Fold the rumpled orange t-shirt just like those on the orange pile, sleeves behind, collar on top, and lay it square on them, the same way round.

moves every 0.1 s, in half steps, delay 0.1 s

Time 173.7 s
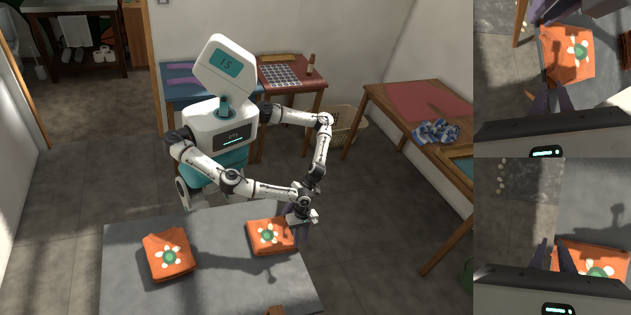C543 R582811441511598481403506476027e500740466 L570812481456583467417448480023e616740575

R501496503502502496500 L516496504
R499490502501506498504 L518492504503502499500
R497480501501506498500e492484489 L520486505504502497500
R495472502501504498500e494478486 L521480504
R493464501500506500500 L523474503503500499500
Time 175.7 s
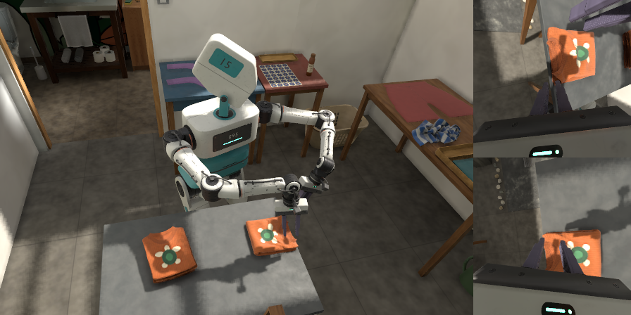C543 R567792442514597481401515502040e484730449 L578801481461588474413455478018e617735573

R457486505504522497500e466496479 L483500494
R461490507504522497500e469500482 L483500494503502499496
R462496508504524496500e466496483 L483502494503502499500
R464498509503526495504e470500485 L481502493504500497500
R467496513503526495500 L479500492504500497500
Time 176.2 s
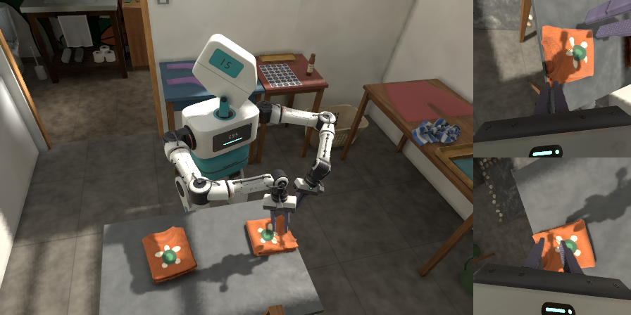C543 R555789443514597480405519524040e473728442 L573802480462590478412457478010e616735568

R468496515504526496500 L478500491502502496500
R465502516504526496500 L478506491504502497500
R467498517503526495505 L477506488504500496497
R466498519503526495500 L475508487504500496500
R468500520504526496500 L474508489502502496500
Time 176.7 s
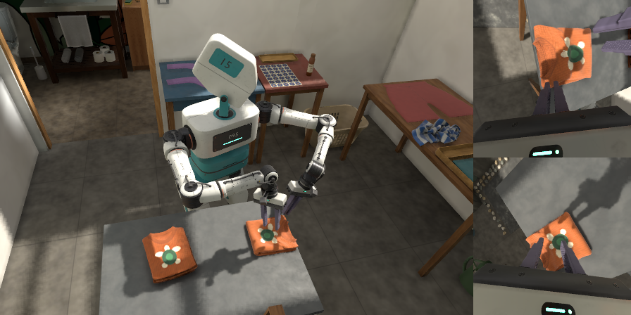C543 R546788448515597479415524548045e466729439 L566803477465592481411461477010e615734561

R470500521504526496500 L478508491502502496490
R470498523504526496500 L481508493504500497500
R469498527503526495500 L486508493504500497500
R470500528503526495503 L491510496503502495500
R472500529504526496500 L494510499502502496500
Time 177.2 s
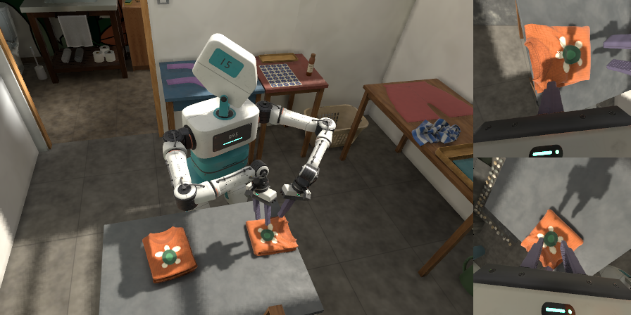C543 R538788454515596478431526568045e461731437 L561805474468593484409465477000e613734554

R471500530504526496500e491500496 L497510501
R474500534503526495500e495498497 L498512499
R476500535503526495500 L498512499
R478500536504526496500 L498514499
R481500538505526494500 L500516500
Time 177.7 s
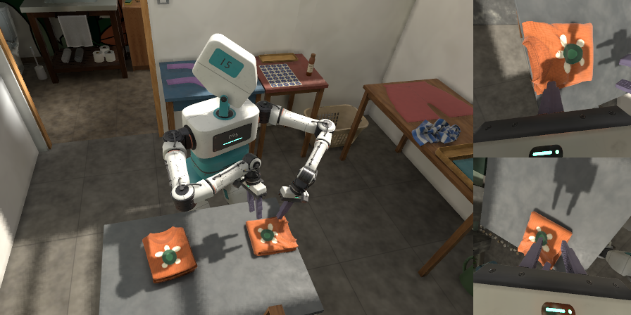C543 R530787463515596477452527584048e459731436 L561808474469594485409466478000e612735552

R482500540503526495500 L500516500
R483500538503524495503e514488503 L500514500
R490500524504516497500e505484503 L500508500
hold
hold
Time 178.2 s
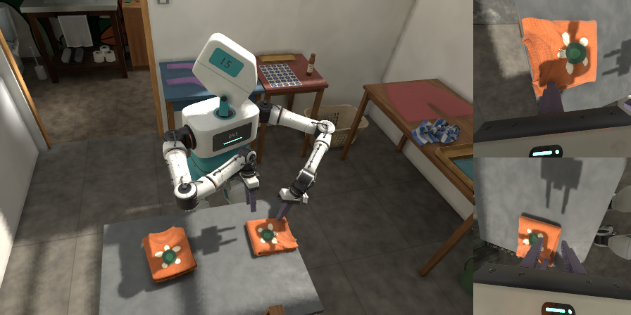C543 R526787472515596477471527592051e461730437 L560812474469594485409466478000e612736552

hold
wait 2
L500502500
L502506501
L501506503
L503504504
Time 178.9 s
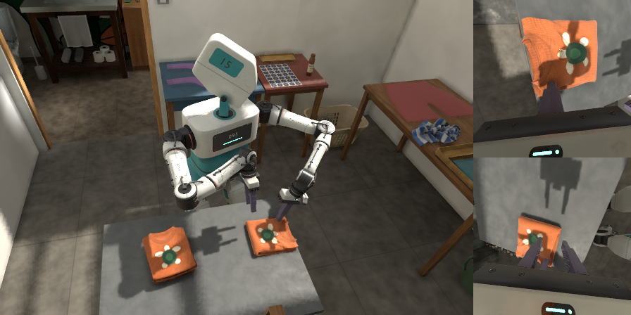C543 R526787472514596477471526592051e461730437 L561812474469594485409466478000e612737552

L504502502
L504500502
L505500503
L505500503
L507500504
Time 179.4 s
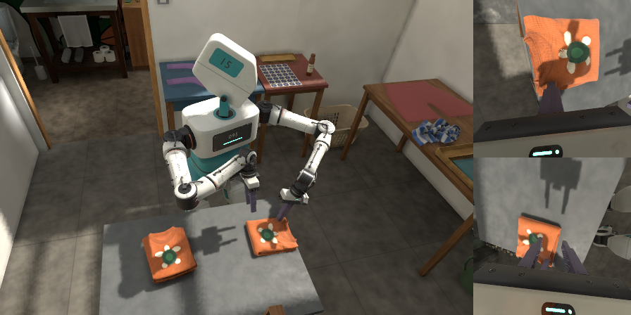C543 R526787472514596477471526592051e461730437 L562813475469594485409466478000e613737553

L506500505
L508500506
L509500504
L509500504
L508500506e503494508
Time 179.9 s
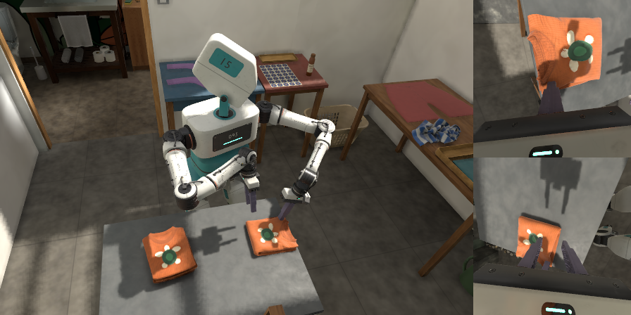C543 R526787472514596477471526592051e461730437 L564813476469594485409466478000e613737555

L506500505e502494505
Le500498500
hold
hold
L500492500
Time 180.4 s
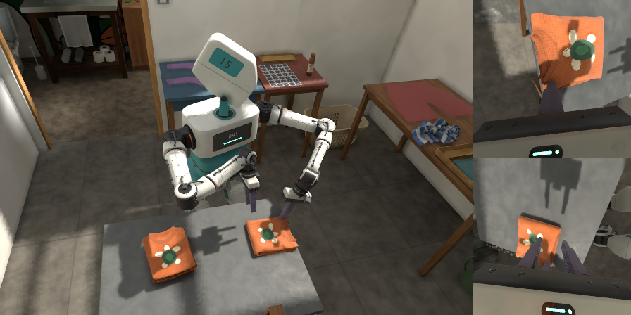C543 R526788472514596477471526592051e461730437 L565813477469594485409466478000e614736556

L502484501
L504480502
L505480503
L505480503
L506482501500502500510
